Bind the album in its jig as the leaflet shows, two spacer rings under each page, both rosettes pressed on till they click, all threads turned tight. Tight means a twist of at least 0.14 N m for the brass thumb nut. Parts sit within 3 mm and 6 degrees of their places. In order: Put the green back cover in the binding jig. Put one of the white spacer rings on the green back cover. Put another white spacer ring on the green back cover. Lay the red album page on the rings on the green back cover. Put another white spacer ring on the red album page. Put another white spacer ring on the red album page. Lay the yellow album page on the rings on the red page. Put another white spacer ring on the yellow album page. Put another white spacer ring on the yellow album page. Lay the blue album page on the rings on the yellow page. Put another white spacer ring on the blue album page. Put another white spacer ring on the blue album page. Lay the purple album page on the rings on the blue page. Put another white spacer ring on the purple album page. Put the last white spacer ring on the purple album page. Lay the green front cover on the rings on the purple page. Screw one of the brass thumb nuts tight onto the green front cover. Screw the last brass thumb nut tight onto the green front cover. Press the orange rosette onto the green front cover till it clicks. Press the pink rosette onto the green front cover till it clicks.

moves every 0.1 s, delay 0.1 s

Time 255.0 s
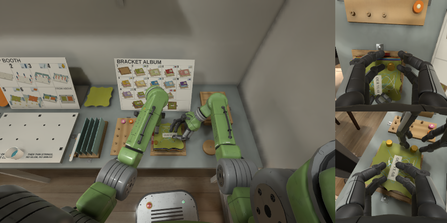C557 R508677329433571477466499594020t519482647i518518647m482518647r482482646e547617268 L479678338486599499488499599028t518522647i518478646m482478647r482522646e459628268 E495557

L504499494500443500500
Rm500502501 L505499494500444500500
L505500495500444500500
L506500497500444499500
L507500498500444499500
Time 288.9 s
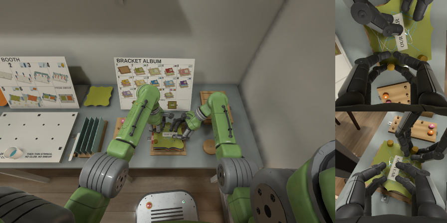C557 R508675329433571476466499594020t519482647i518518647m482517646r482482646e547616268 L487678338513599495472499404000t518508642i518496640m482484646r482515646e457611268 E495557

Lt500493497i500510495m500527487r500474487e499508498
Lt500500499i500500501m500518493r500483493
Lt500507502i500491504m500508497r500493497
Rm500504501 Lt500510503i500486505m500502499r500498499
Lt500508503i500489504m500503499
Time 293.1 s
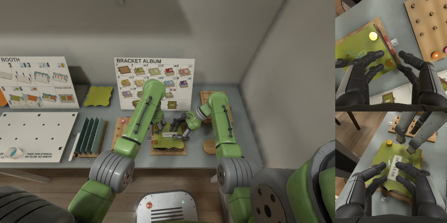C557 R508675329433571476466500594020t519482647i518518647m482519647r482482647e547616268 L479673337493599488412499547032t518524646i518476647m482474647r482524647e459616271 E495557

R503492497 L461498516498502500500
R507482499500500499500 L456499518
R512477502501501497500r500500499 L455500517499501501500
R520480506502502494500t500496500i500504500m500503500r500499498 L456505515500501502500
R533483513503503488500t500490500i500509500m500509500r500493498 L460514514500501502500
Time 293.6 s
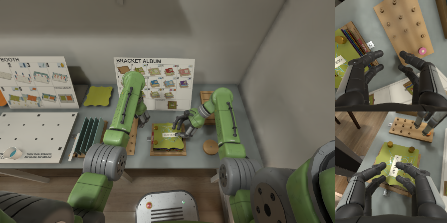C558 R512668329436573478467500594020t519482647i518518647m482519647r482480648e547612266 L458673345492599485413501549035t518526646i518475647m482474646r482526647e453615277 E495557

R542485518504503483500t500486500i500514500m500514500r500487499 L467519513500501501500
R547486521505504481500t500489500 L475519510
R548486522505504481500i500507500 L484514506
R548486522505505481500 L494507502
R548486521505505480500 L499501499
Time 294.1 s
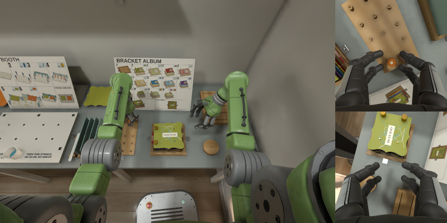C558 R536661340460591488474501597049t519467647i518532647m482533647r482467647e550607270 L444681350492598484413501550035t518526646i518475647m482474646r482526647e448618283 E495557

R548485521505504480500
R543486519505504482500
R534490515504504485500
R523493511503502489500
R511496505
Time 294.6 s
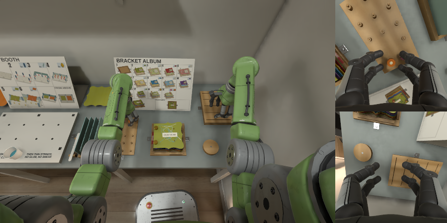C558 R559655350488599497482500598050t519467647i518533647m482533647r482467647e552605276 L443681351491598485413500550035t518526646i518475647m482474646r482526647e448618282 E495557

Re500520504 Le500507502
Re500520503
hold
hold
hold
L499504500
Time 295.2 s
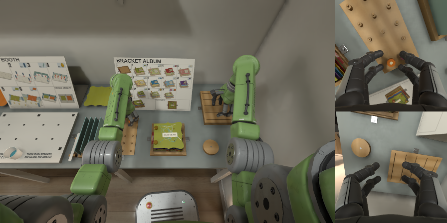C558 R561655351491600498482500598050t519467647i518533647m482533647r482467647e552605277 L444681351491598485413500550035t518526646i518475647m482474646r482526647e448620282 E495557

L499509499
L499511499
L500510499t500498500i500503500m500502500r500497500
L500510499t500495500i500505500m500504500r500495500
L500508499i500505500m500504500r500495500
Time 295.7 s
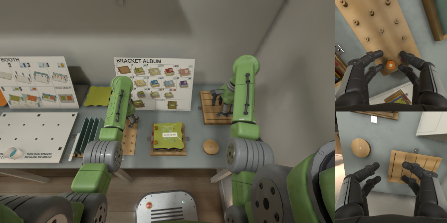C558 R561655351491600498482500598050t519467647i518533647m482533647r482467647e552605277 L443686351491598485413500550034t518525646i518475647m482474646r482525647e448621283 E495557

L500505499t500496500i500505500m500504500r500495500
Lt500496500i500504500m500504500r500496500
Lm500504500
Lt500497499i500505498m500504499r500494498
Lt500495498i500509496m500509497r500489496
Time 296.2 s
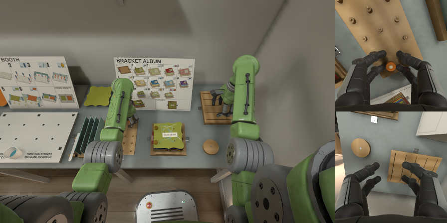C557 R561655351491600498482500598050t519467647i518533647m482533647r482467647e552605277 L443688351491599485413500550020t518518646i518482647m482480646r482520647e448622283 E495557

L500500498t500493497i500512495m500512495r500486495
L500493498i500509497m500512496
L502485498500502500500
L510478493500507500500t500506503i500489504m500501501r500499501
L520476485500514500500i500488505m500502501
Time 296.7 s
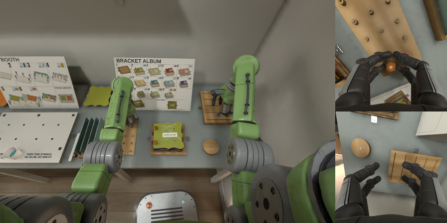C558 R561655351491600498482500598050t519467647i518533647m482533647r482467647e552605277 L444685350491599485414500551001t518511643i518494642m482481646r482518646e448621282 E495557

L530473480500520500500
L536473476499526500500
L542481473499531500500i500499500m500504499r500497499
L546491472499535500500
L548496472499537500500m500504499r500496499
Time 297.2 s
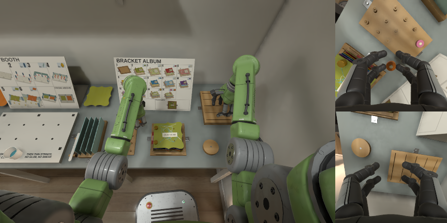C557 R561655351491600498482500598050t519467647i518533647m482533647r482467647e552605277 L460672340486599491441499581018t518517646i518483647m482481647r482520647e454621271 E495557

L548498471499537500500
L548501471499532500500m500505499
L545505472499526500500r500495498
L537507476499519499500
L526506482499511499500m500505498
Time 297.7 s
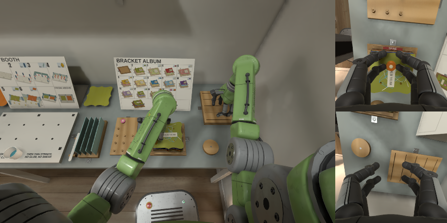C557 R561655351491600498482500598050t519467647i518533647m482533647r482467647e552605278 L485672326482598501499499600018t518517647i518483647m482481647r482519647e460625259 E495557

L513504490m500506498r500495498
Lr500494498
L500500499m500506498
hold
L501499499500501500500m500507498e501496501
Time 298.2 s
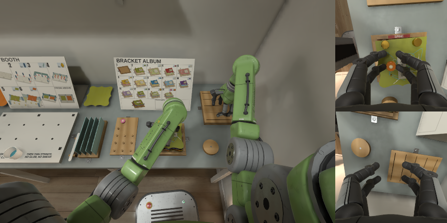C557 R561655351491600498482500598050t519467647i518533647m482533647r482467647e552605278 L493674321482598502508500600018t518517647i518483647m482481647r482519647e461626257 E495557

L509500498r500493498
L518502498
L522503498m500507497
L520501499r500492498
L511502499
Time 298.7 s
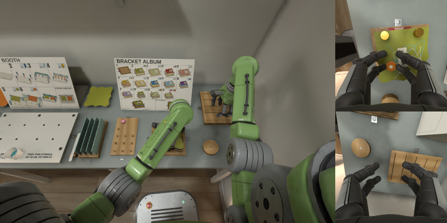C557 R561656351491600498482500598050t519467647i518533647m482533647r482467647e552606278 L499676321482598502509500600018t518517647i518483647m482481647r482519647e464625259 E495557

L503503499m500508498
L499503498r500491498
L499503499
L499502499
Lr500491497
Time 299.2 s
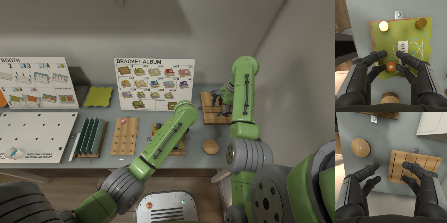C557 R561655351491600498482500598050t519467647i518533647m482533647r482467647e552606277 L502678321482598502509500600018t518517647i518483647m482481647r482519647e466625260 E495557

Lm500509497
hold
Lr500491497
Lm500510497
hold
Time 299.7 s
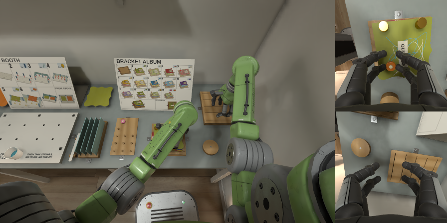C557 R561656351491600498482500598050t519467647i518533647m482533647r482467647e552606277 L502678321482598502509500600018t518517647i518483647m482481647r482518647e465625260 E495557

L498499498r500490496
hold
Lm500510497
L499500499
Lm500511496
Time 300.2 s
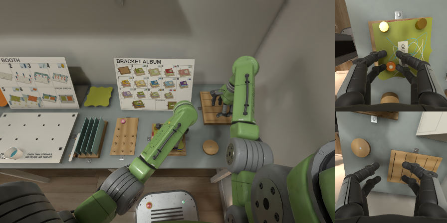C557 R561656351491600498482500598050t519467647i518533647m482533647r482467647e552606277 L502678321482598502509500600018t518517647i518483647m482482647r482519647e465625260 E495557

Lr500489496
Lt500505500i500495500m500506497r500494497
Lt500509500i500491500m500501497r500499497
Lt500507500m500499497r500500497
Lm500498498r500501498
